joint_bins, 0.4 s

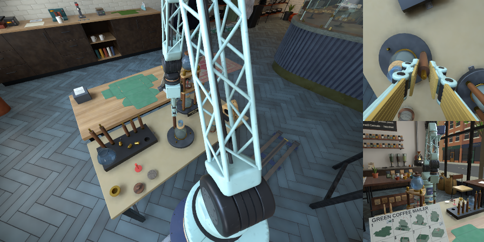R joints 19 34 126 0 20 -79, 600 -196 932, 0 0 -100, 86 -50 0, 23. Torso joints 154. Base. Camera 43 163 1581, 53 -40 -75, -60 -80 0

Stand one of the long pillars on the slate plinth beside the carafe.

128 131 128 128 125 128 0 128 128 128 128
